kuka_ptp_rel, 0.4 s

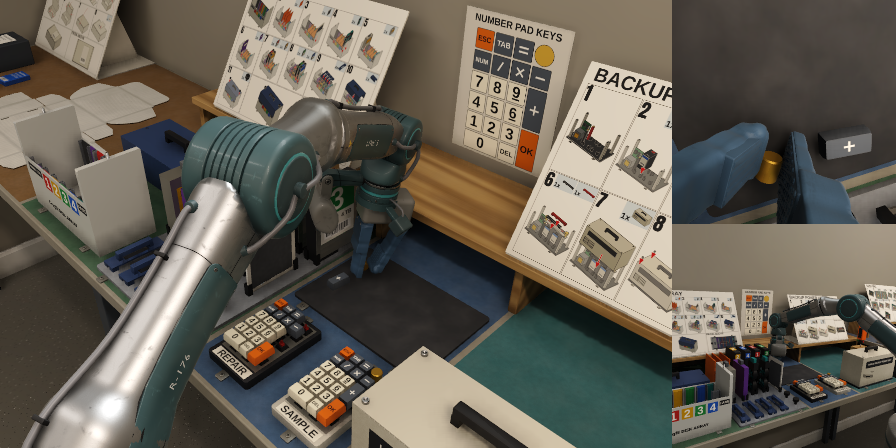R joints -23 53 60 8 73 -44, 646 298 19, -16 7 -99, -89 42 17, 13. Torso joints 41. Base. Camera 72 -344 699, 52 64 -57, 78 -63 0

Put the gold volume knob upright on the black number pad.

PTP_REL {A1 0.03, A2 -0.59, A3 -0.96, A4 -0.06, A5 1.54, A6 0.18}
GRIP(7.7)
